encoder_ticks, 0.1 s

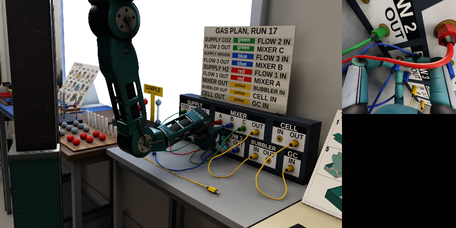R joints -23 6 97 29 -67 39, 551 241 50, 86 26 -45, 49 -68 55, 22, tips 0 -20 136, 16 9 135, -17 10 136. Torso joints 725. Base. Camera -50 -882 456, 31 93 -22, 95 -31 3
1781,2121,3155,2376,1281,2490,22,0,-20,136,16,9,135,-17,10,136,725,0,0,2048

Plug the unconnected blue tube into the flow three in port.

1793,2087,3130,2431,1386,2382,29,0,-21,136,23,13,137,-18,11,136,725,0,0,2048
